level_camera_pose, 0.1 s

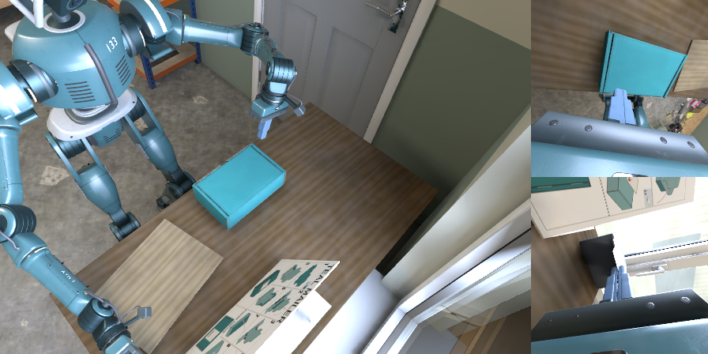R -195 907 66, 72 9 -69, 6 -100 -7, 0. L 32 806 707, -18 96 -19, -68 -26 -68, 0. Base. Camera 986, 4 82 57, 100 -5 0
R451727266572509431506400493000 L508701427482596481432474432000 B500500500

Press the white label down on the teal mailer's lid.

R448725269572509431506400493000 L508701427482597481432474432000
